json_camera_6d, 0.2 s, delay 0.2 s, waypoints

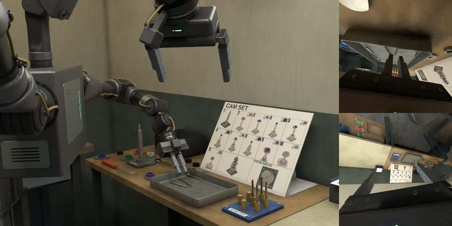R 43 -70 698, 22 71 66, -94 -3 35, 110. L 45 214 1452, 34 81 -47, 89 -10 45, 15. Base. Camera 502, -3 -99 -17
{"right": {"position": [0.043, -0.070, 0.698], "rotation": [-0.267, 0.700, -0.663, -0.938, -0.029, 0.346], "gripper": 0.110}, "left": {"position": [0.045, 0.214, 1.452], "rotation": [-0.322, 0.571, 0.755, 0.886, -0.101, 0.453], "gripper": 0.015}, "base": [0.000, 0.000, 0.000]}

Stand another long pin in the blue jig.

{"right": {"position": [0.043, -0.070, 0.698], "rotation": [-0.267, 0.700, -0.662, -0.938, -0.029, 0.346], "gripper": 0.110}, "left": {"position": [0.046, 0.241, 1.457], "rotation": [-0.321, 0.572, 0.755, 0.885, -0.102, 0.454], "gripper": 0.000}, "base": [0.000, 0.000, 0.000]}
